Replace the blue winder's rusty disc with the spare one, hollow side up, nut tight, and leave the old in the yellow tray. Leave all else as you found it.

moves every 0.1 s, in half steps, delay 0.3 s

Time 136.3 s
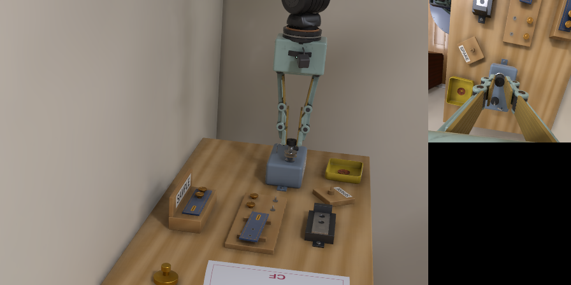C520 R554632635499600500403499524024e595450582

R500500500500582500500
R500500500500582500500
R500500500500580500500
R500500500500574500500
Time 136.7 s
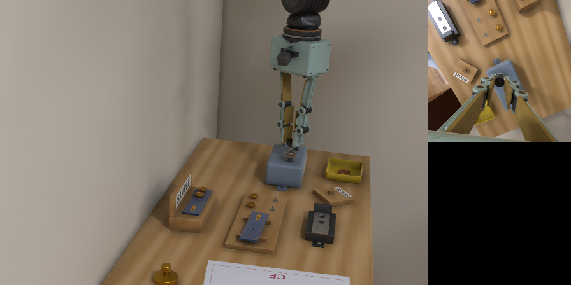C520 R554632635500600500435500576024e594450582

R500500500500568500500
R500500500500562500500
R500500500500556500500
R500500500500552500500
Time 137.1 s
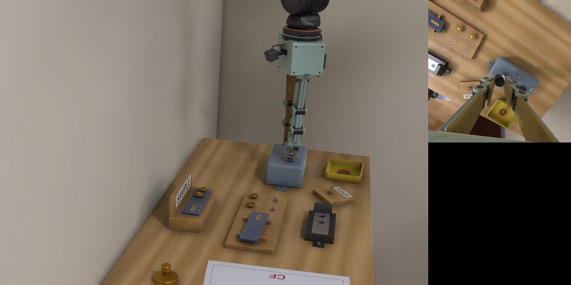C520 R554632635500600500486500599024e594450582

R498500501500548500500
R500500500500544500500
R500500500500538500500
R500500500500534500500
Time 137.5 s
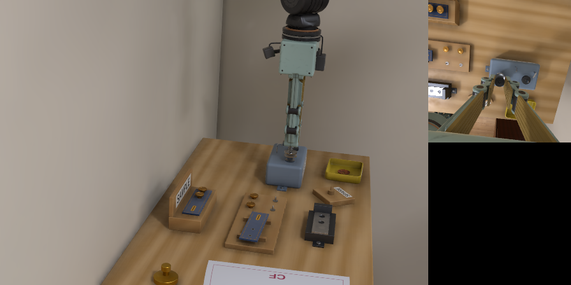C520 R554632635500600500527500596024e594450582

R500500500500530500500
R500500500500528500500
R500500500501518502500
hold
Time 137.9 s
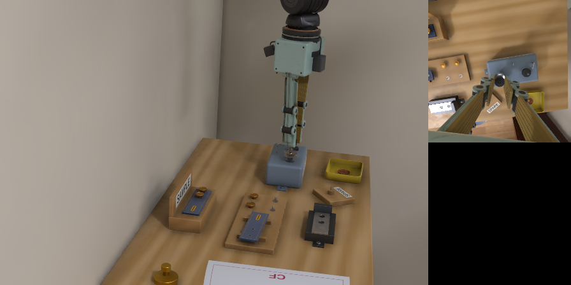C520 R554632635500600500551500586025e594450582

hold
R500500500499502498517
hold
hold
